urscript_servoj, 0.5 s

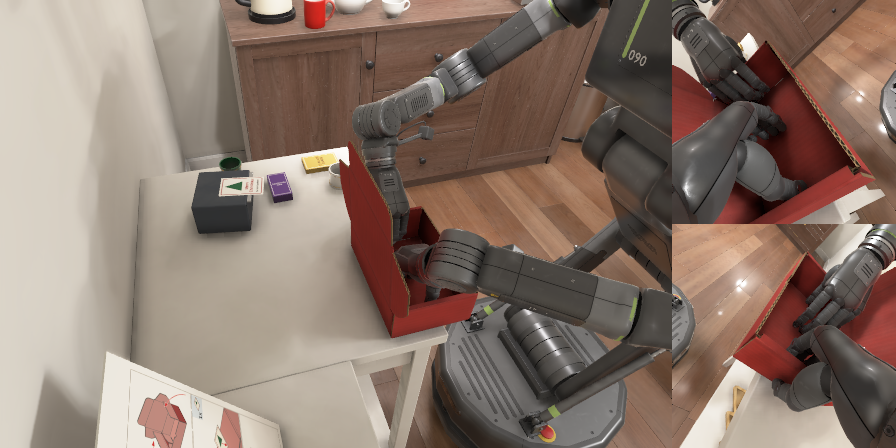R joints 36 26 -43 85 69 -74 -59, 450 -97 805, 6 -4 -100, 0 100 -4, 12, tips 16 37 122, 21 64 125, 4 64 124, -13 65 121, -27 64 109. L joints 44 26 -57 80 78 -65 -59, 455 58 797, 6 -1 -100, 4 100 -1, 73, tips 16 -3 124, 20 -90 125, 4 -91 125, -13 -93 122, -27 -91 109. Torso joints 342. Base. Camera 736 518 1444, -20 -71 -68, -96 27 0
servoj([0.6267, 0.4553, -0.7470, 1.4765, 1.2014, -1.2981, -1.0288]) # right
rq_move(223) # right
set_thumb([0.016, 0.037, 0.122]) # right
set_index([0.021, 0.064, 0.125]) # right
set_middle([0.004, 0.064, 0.124]) # right
set_ring([-0.013, 0.065, 0.121]) # right
set_little([-0.027, 0.064, 0.109]) # right
servoj([0.7621, 0.4568, -0.9917, 1.3933, 1.3579, -1.1292, -1.0320]) # left
rq_move(62) # left
set_thumb([0.016, -0.003, 0.124]) # left
set_index([0.020, -0.090, 0.125]) # left
set_middle([0.004, -0.091, 0.125]) # left
set_ring([-0.013, -0.093, 0.122]) # left
set_little([-0.027, -0.091, 0.109]) # left
set_torso([0.342])
set_base([0.000, 0.000, 0.0000])

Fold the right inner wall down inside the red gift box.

servoj([0.6330, 0.4549, -0.7469, 1.4778, 1.2014, -1.3032, -1.0233]) # right
rq_move(255) # right
set_thumb([0.018, 0.064, 0.110]) # right
set_index([0.020, 0.047, 0.119]) # right
set_middle([0.004, 0.054, 0.122]) # right
set_ring([-0.013, 0.062, 0.121]) # right
set_little([-0.028, 0.060, 0.109]) # right
servoj([0.7515, 0.4531, -0.9987, 1.3755, 1.3538, -1.1226, -1.0480]) # left
rq_move(59) # left
set_thumb([0.015, -0.002, 0.124]) # left
set_index([0.021, -0.091, 0.125]) # left
set_little([-0.028, -0.094, 0.107]) # left
set_base([0.000, 0.000, 0.0002])
